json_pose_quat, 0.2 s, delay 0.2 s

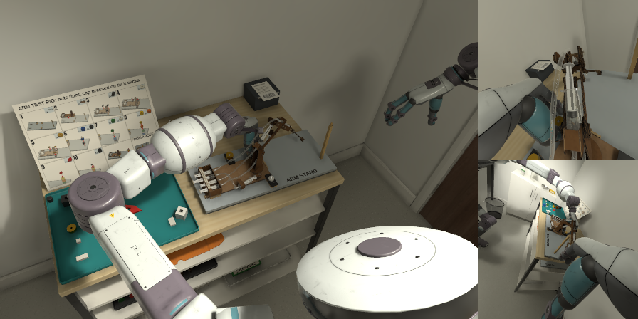R 804 -449 222, 0 1 -100, 9 100 1, 119, tips 21 -14 152, 30 130 154, 6 130 155. L 868 71 63, -6 -19 -98, -95 31 0, 25, tips 22 -33 153, 33 -79 155, 9 -78 155. Base. Camera -36 240 1015, 66 -9 -75, -10 -99 4
{"right": {"position": [0.804, -0.449, 0.222], "rotation": [0.001, 0.044, 0.999, 0.004], "gripper": 0.119, "thumb": [0.021, -0.014, 0.152], "index": [0.030, 0.130, 0.154], "middle": [0.006, 0.130, 0.155]}, "left": {"position": [0.868, 0.071, 0.063], "rotation": [0.080, 0.583, -0.806, 0.059], "gripper": 0.025, "thumb": [0.022, -0.033, 0.153], "index": [0.033, -0.079, 0.155], "middle": [0.009, -0.078, 0.155]}, "base": [0.000, 0.000, 0.000]}

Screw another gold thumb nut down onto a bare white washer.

{"right": {"position": [0.805, -0.449, 0.222]}, "left": {"position": [0.869, 0.071, 0.062], "rotation": [0.089, 0.406, -0.909, 0.039], "gripper": 0.002, "thumb": [0.023, -0.056, 0.147], "index": [0.032, -0.070, 0.151], "middle": [0.009, -0.068, 0.150]}}
